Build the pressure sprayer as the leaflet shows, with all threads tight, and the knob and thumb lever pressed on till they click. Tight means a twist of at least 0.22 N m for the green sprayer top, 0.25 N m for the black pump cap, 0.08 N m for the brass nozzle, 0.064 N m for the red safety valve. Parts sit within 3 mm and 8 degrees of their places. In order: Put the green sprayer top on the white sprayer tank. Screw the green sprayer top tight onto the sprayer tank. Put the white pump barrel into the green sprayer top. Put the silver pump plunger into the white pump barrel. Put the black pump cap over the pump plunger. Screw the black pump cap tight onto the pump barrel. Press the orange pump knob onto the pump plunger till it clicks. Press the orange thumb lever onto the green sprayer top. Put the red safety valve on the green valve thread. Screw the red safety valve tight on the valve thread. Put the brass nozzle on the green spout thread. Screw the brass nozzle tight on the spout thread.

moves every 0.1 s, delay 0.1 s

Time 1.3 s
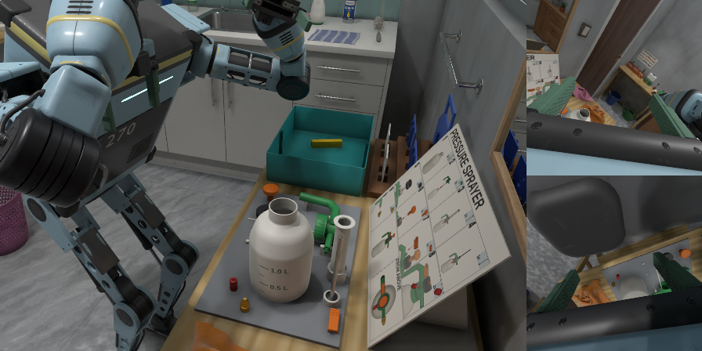C533 R441580421500600500546500589110e435562354 L509538447515506401408464484110e525601534

hold
R500498500 L500497500
R499491500e498491501 L499491501e499491501
R499483500500500499500e496482501 L498483501500500499500e497483503
R499477501e494476501 L498476501e496476504
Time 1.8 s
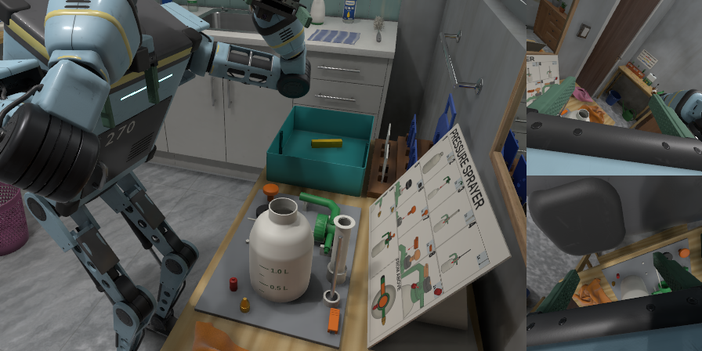C533 R441577421500600500546500589110e435560355 L508535448515506401408464484110e525599534

R499473501e493473502 L499471501e497472503
R500472500499500500500e493473502 L499471501499500500500e496472502
R500476500e493476502 L499476500e495477503
R500480500500500499500e492479501 L499479500e494479504
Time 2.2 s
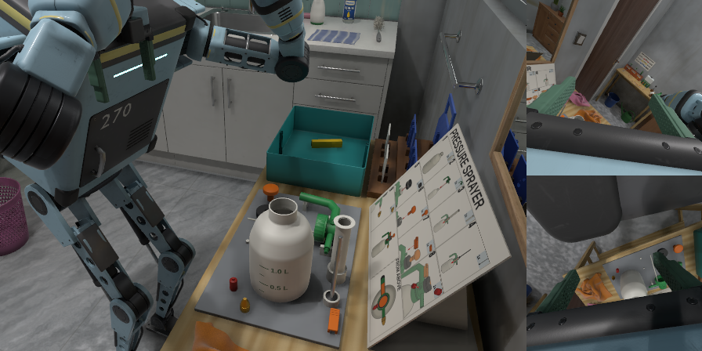C533 R441566422501600499546500589110e432549355 L507523448515505401408465485110e524587535

R500480500e491480501 L499479501500500499500e493479505
R499479500e490478502 L499479500e492478506
R500480500e489479502 L500481500e491479506
R501482500e489481502 L501483500e490482506
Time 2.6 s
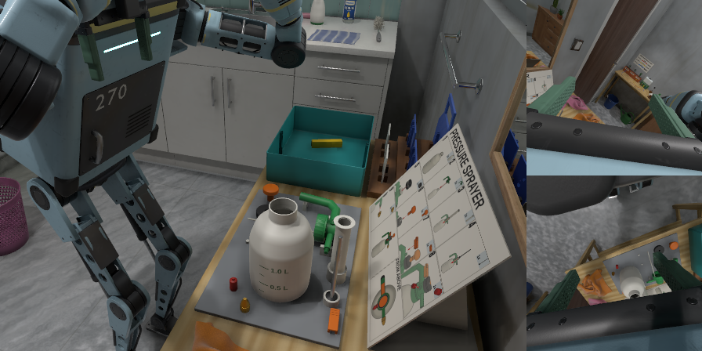C533 R440556422502600499546500589110e428539356 L507514448515505401407465485110e521578537

R501485500500500501500e488484502 L503487499501500501500e488485508
R501492499e487489501 L504495498501500502500e486491509
R502499499501500501500e492497500 L504502498
R502503499 L503505498
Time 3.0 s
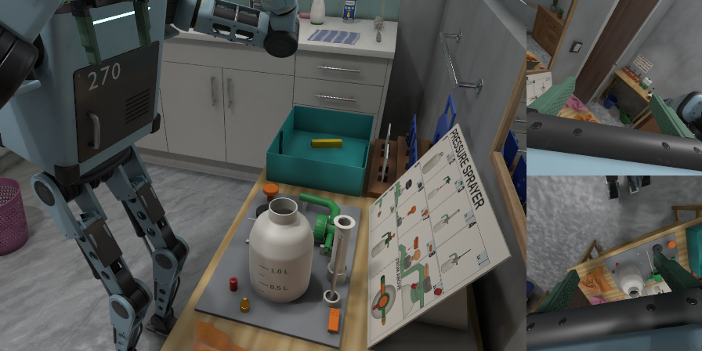C533 R441551422501600499546500589110e423532357 L508509448514506401408464485110e516571540

hold
hold
L498498501500500500500
L499499501 B500499501
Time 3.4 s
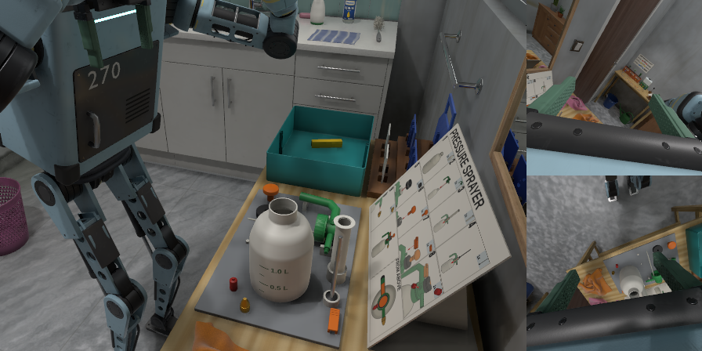C533 R441552421500600500546500589110e422533356 L509510447514506401408464484110e515572541

B502494509
B505486520
B507478531
B508473537
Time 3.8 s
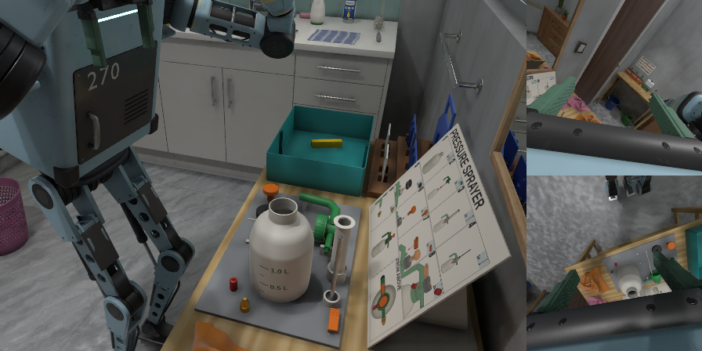C533 R443552420500600500543500590110e426533354 L510510449518506402409463481110e513572541

B509472539
B509474536
B507479529
B504487519
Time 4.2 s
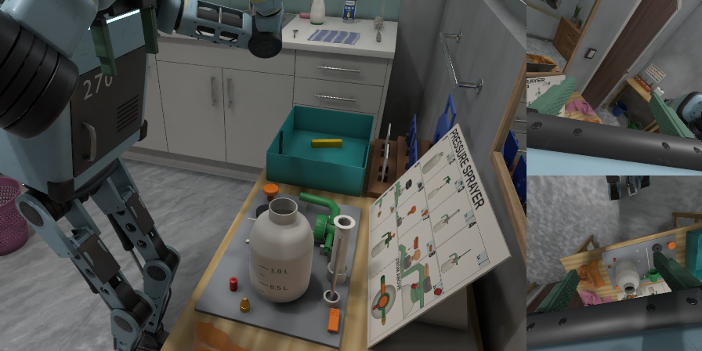C533 R447552412500600500533500594110e438533346 L511510448528506404411464472110e504572541

hold
hold
hold
hold
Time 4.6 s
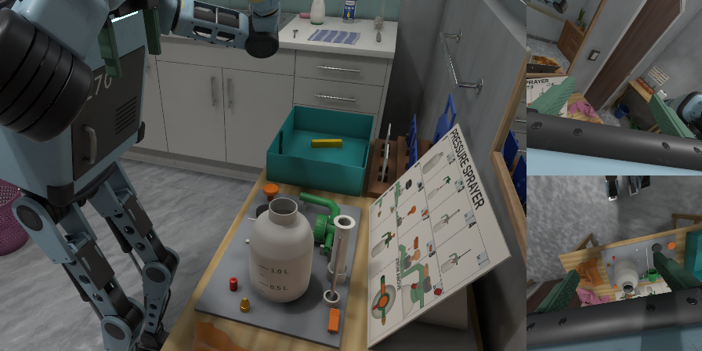C533 R449552411500600500530500595110e442533343 L511510448531506405412464469110e502572541

hold
hold
hold
hold
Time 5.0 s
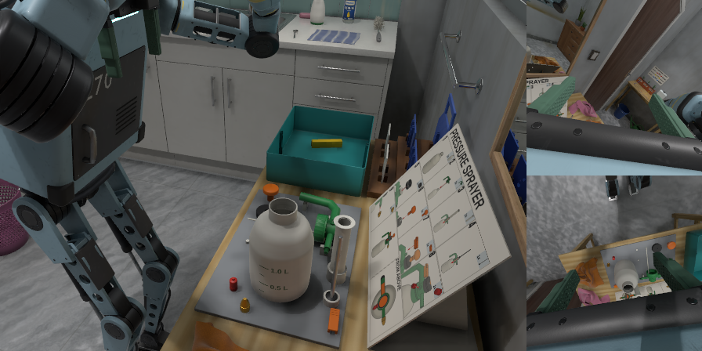C533 R449552411500600500530500595110e442533344 L511510448531506405412464469110e502572541

R507520494509509507470e479514479 L517515482507499506476
R515540486519518513500e458528462 L533531464515499512500
R521547479522522515500e454539463 L538539456518498514500
R523545480522524515500e459542473 L536542460518497514500
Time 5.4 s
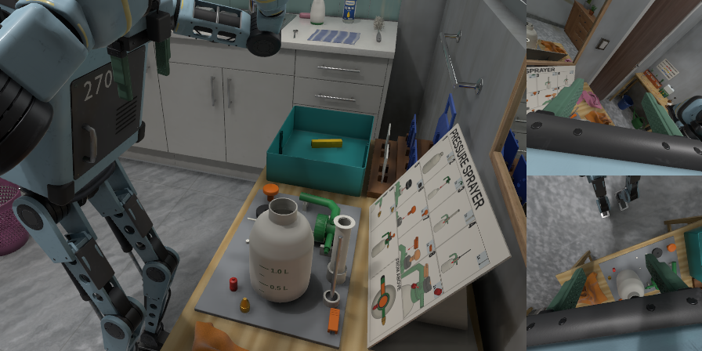C533 R452560409491599514543491590089e434538336 L518516441531519407416460464088e503570536

R528540484521525514500e464537481 L529545471518497514500
R534538484520527513500e471534488 L523554479518496514500
R541533481518529512500e480530495 L515560486518495513500
R548530479517531513500 L509567492519495514500
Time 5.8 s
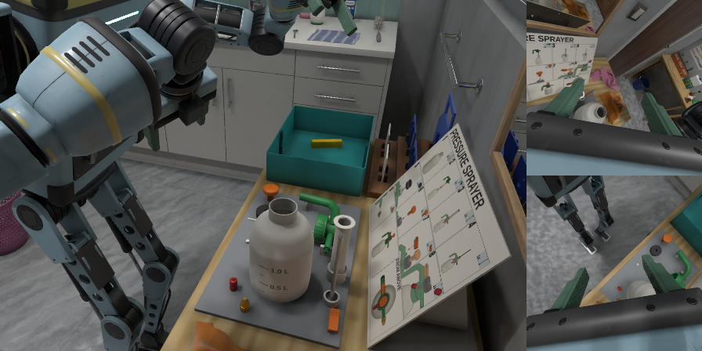C533 R466580400483583552579480558080e419555327 L532540426527553419429455447086e505565525

R552528478515532512500 L505569497519495513500
R553527478512532511500 L502570500518494512500
R552525479509532509500 L501568502518493511500
R549524479507531508500 L501568502519493511500
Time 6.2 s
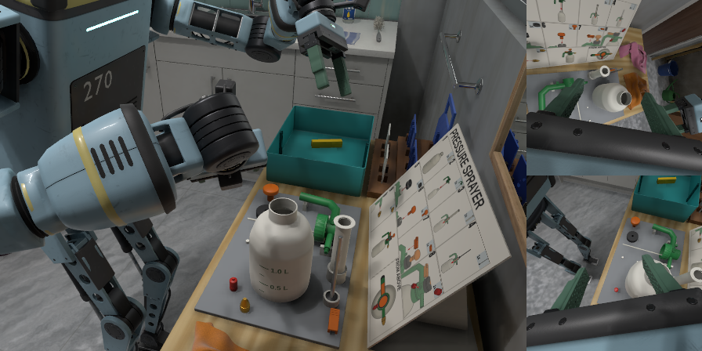C533 R486591392497570572598487517080e416565327 L534567424521575437440458431086e504569521

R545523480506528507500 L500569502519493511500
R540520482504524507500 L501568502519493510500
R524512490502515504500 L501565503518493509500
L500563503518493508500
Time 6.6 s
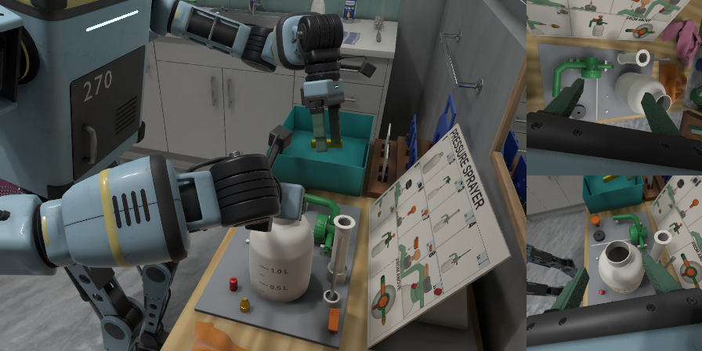C533 R506601382520564574596500473080e419570330 L535600425511593466456474414086e502574514

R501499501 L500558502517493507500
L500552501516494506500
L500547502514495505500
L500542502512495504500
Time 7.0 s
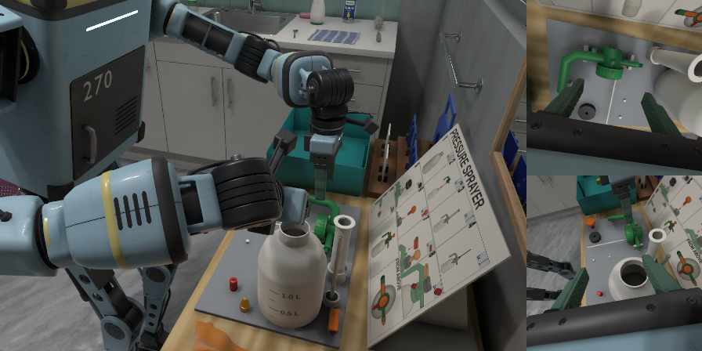C533 R507602382522564573596500471080e419570330 L535625426503600491467492406086e499577502

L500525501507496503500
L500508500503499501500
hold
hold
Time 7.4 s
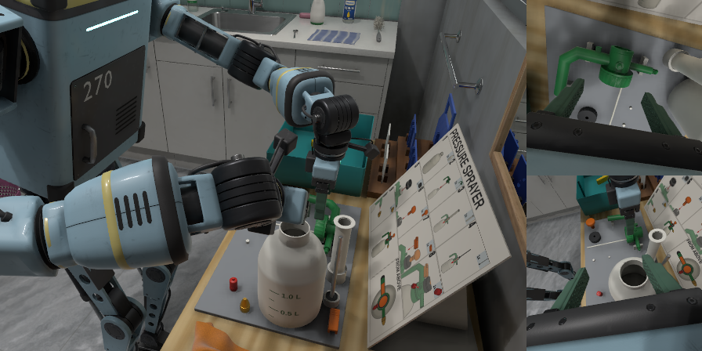C533 R507601382522564573596500471080e419570330 L535634426499600500471500404086e495577493

R504503486e501496499 L501512499
R508506474500501501500 L501524498499501499500
R509509474 L500531498
R509512485 L501529498
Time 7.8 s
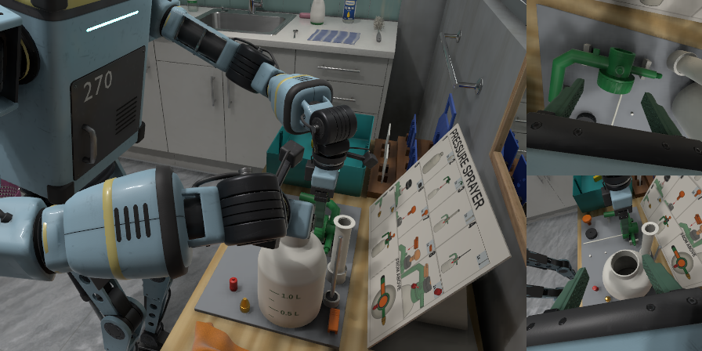C533 R509603375522564573595501470080e420569330 L535641426500600500470500405086e494579492

R509517503 L500525500
R509521517 L500519500500500500463
R508521522 L500511500
R506517519499501500500
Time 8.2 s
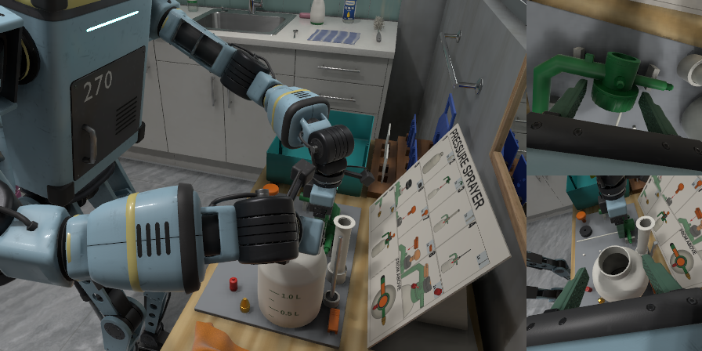C533 R513611378522564573596501470080e424572333 L535651426500600500470500405071e491582488

R503509511
hold
hold
R500500500500500500460
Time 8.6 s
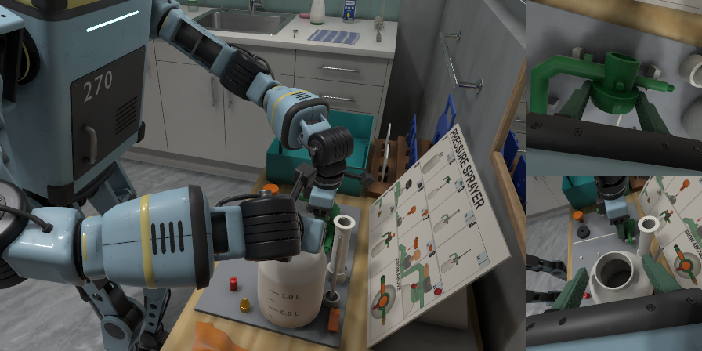C533 R514614382523565573595501470080e425574334 L535651426500600500470500405064e491582488

R500500500500500500460
R500500500500500500468
hold
hold
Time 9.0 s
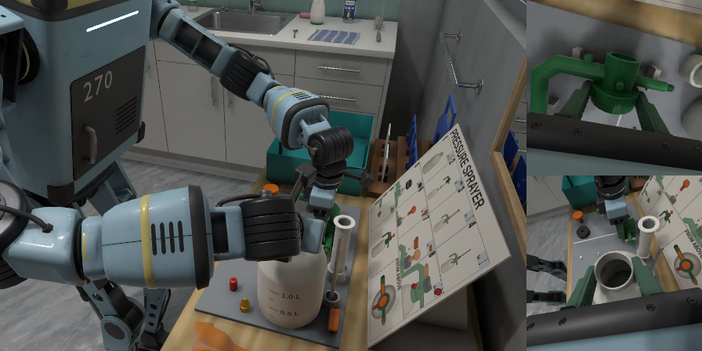C533 R514614382523565573595501469052e425574334 L535651426500600500470500405064e491582488

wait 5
Le502496500
L500498500
L500485500
L501468499499501500500
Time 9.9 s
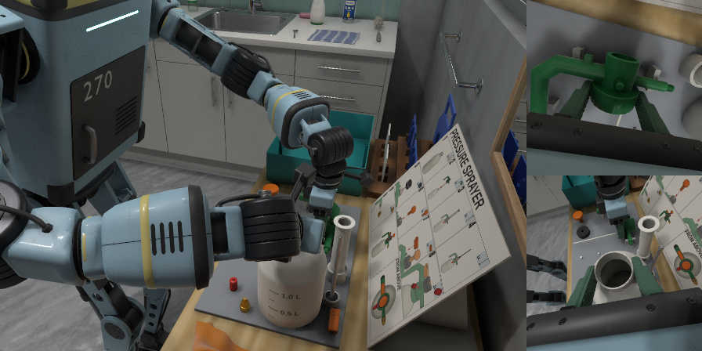C533 R514614382523565573595501469052e425574335 L535651426500600500470500405064e491581488

L501460499495506500500
L499463499490512502500
L499467498483518504500
L499469496476523504500
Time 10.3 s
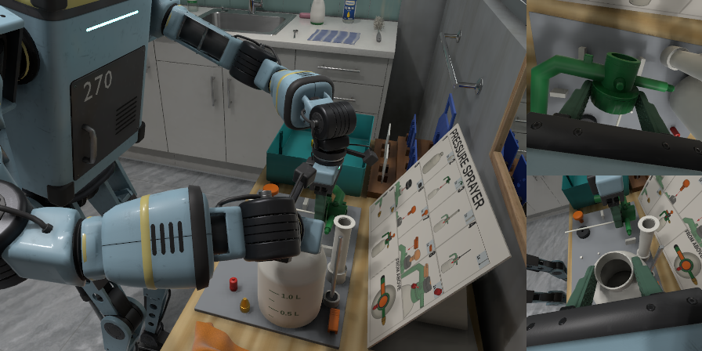C533 R514614382523565573595501469052e425574335 L535636425499600492461492408064e497578497

L498471495468524504500
L498470495463522505500
L499468495459517504500
L499467494457512503500
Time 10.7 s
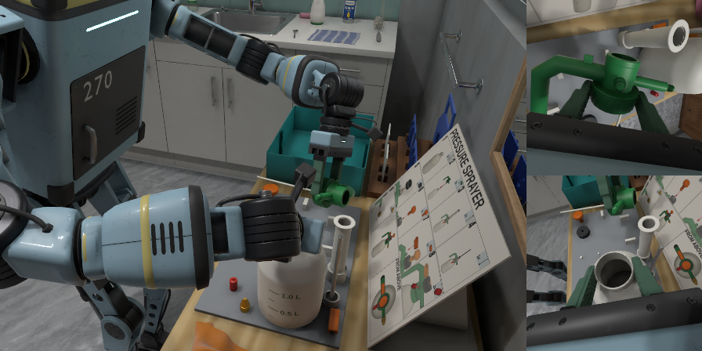C533 R514614382523565573595501469052e425574335 L534623424484586452435454439064e499583513

L500466495455506501500
L501465496454500500500
L503464498455493500500
L505463499457487500500
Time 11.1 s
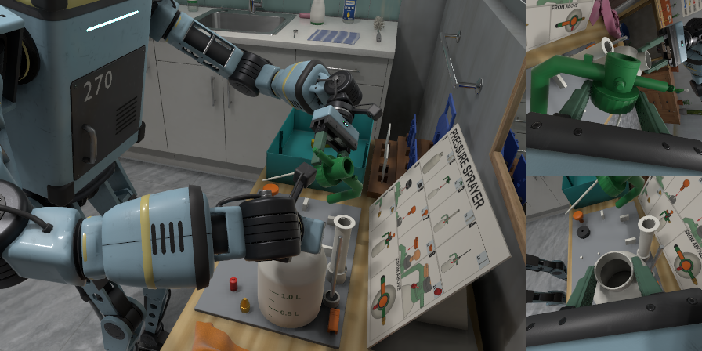C533 R514614382523565573595501470052e425574334 L534608422476540412431428487064e492596523

L507462501461480502500
R500498501 L508461503465474504500
R499485502502500499500 L509459505469469507500
R497470504504501496500 L511458506473465510500
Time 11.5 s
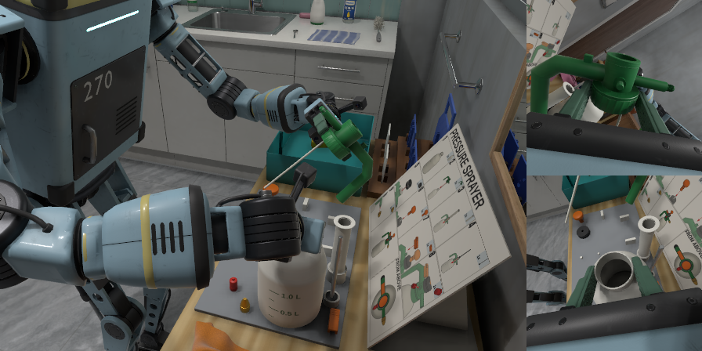C533 R514614382523565573595501470052e425574334 L537591423502483401432428511064e475614523

R493467511508504492500 L511455509475464512500
R489474519513507488500 L510453511476465512500
R484483525517513485500 L510450514478466509500
R481489529520518485500 L509448517481468506500
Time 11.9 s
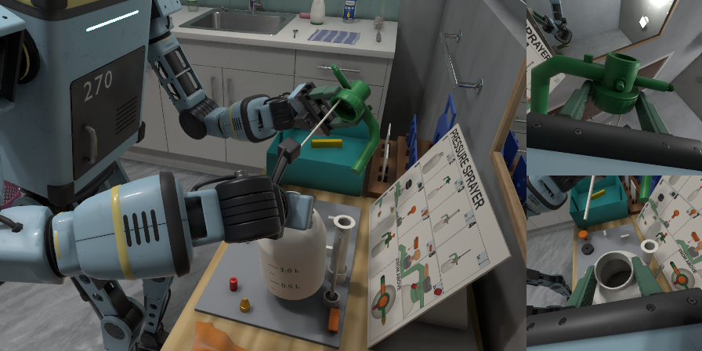C533 R511602387534553578593494464052e417574331 L542572427553455429440421505064e457624512

R479493531521522489500 L509455519490473503500
R479495530520523493500 L510466521499477502500
R484495529521523495500 L511478522509482501500
R491495527523522497500 L511490521517486501500
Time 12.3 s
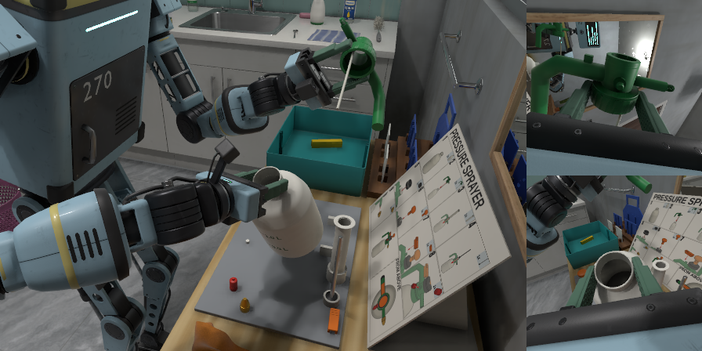C533 R503598400565522573575494435052e398581328 L547553435578449464444418493064e459621505

R500494525525523498500e503522511 L513498522524488501500
R511495524526526500500e514540524 L515501525530489502500
R521500523525528504500e526548536 L516504528535488502500
R528501522519527509500e542538539 L516508530538487502500
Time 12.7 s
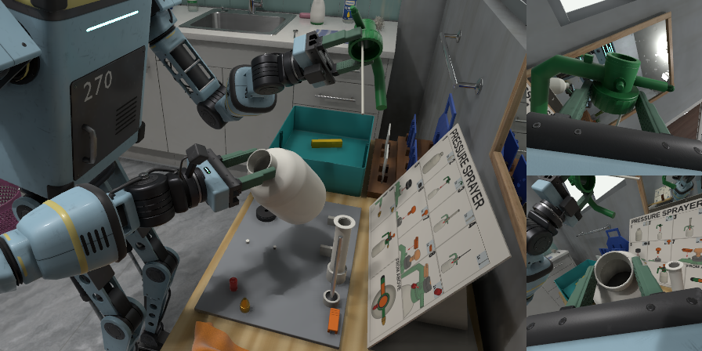C533 R501596410585499552552516416052e398591333 L551551444585460466449423462064e474615520

R532503522510523515500e554521537 L516512530539487502500
R531505521498516521500e562501530 L515517527537488503500
R528506521488509526500 L513519525535488503500
R526508521481504530500 L511523522534488502500
